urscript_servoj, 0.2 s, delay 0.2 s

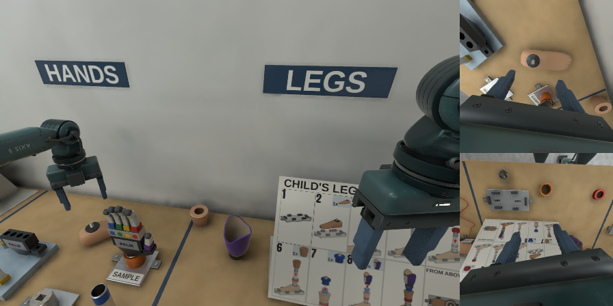R joints 120 46 -95 122 -63 93 -119, 339 -151 318, -1 0 -100, -26 97 0, 63. L joints 97 60 -107 61 -83 83 44, 515 512 159, -1 1 -100, 69 -72 -1, 80. Torso joints 392. Base. Camera 119 17 568, 87 16 -47, 19 -98 0
servoj([2.0950, 0.7955, -1.6584, 2.1269, -1.1008, 1.6275, -2.0753]) # right
rq_move(108) # right
servoj([1.6955, 1.0557, -1.8606, 1.0706, -1.4400, 1.4512, 0.7655]) # left
rq_move(70) # left
set_torso([0.392])
set_base([0.000, 0.000, 0.0000])

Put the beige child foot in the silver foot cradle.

servoj([1.6368, 1.0304, -1.8760, 1.0309, -1.4224, 1.3864, 1.5934]) # left
